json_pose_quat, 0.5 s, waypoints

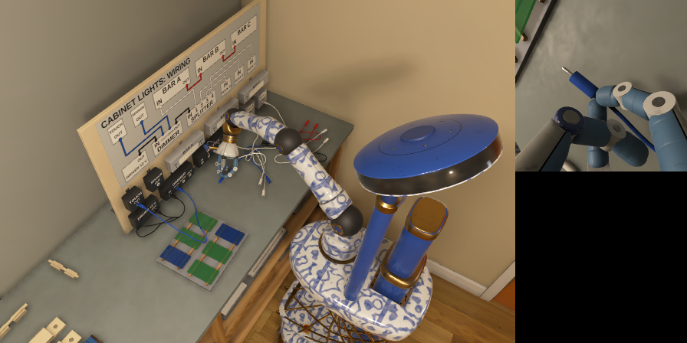R 606 4 59, -14 56 -82, 20 -79 -58, 12, tips 0 28 100, 6 0 142, -7 0 142. Base. Camera -136 831 1360, 37 -54 -76, -83 -56 0
{"arm": {"position": [0.606, 0.004, 0.059], "rotation": [0.301, -0.946, -0.117, 0.038], "gripper": 0.012, "thumb": [0.000, 0.028, 0.100], "index": [0.006, 0.000, 0.142], "middle": [-0.007, 0.000, 0.142]}, "base": [0.000, 0.000, 0.000]}

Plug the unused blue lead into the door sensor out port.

{"arm": {"position": [0.602, 0.016, 0.063], "rotation": [0.301, -0.945, -0.123, 0.040], "thumb": [0.000, 0.028, 0.101], "index": [-0.008, -0.003, 0.132], "middle": [0.005, -0.001, 0.135]}}
